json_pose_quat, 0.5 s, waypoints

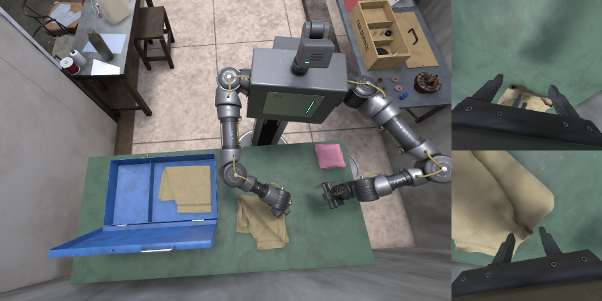R 520 64 62, 17 21 -96, -78 63 0, 50. L 437 235 161, 4 -24 -97, 93 38 -6, 93. Base. Camera 649 -187 1333, -33 -6 -94, -11 99 -3
{"right": {"position": [0.520, 0.064, 0.062], "rotation": [0.123, -0.427, 0.894, 0.060], "gripper": 0.050}, "left": {"position": [0.437, 0.235, 0.161], "rotation": [0.084, 0.551, 0.825, -0.090], "gripper": 0.093}, "base": [0.000, 0.000, 0.000]}

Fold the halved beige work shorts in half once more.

{"right": {"position": [0.522, 0.062, 0.046], "rotation": [0.125, -0.426, 0.894, 0.061]}, "left": {"position": [0.437, 0.234, 0.162]}}
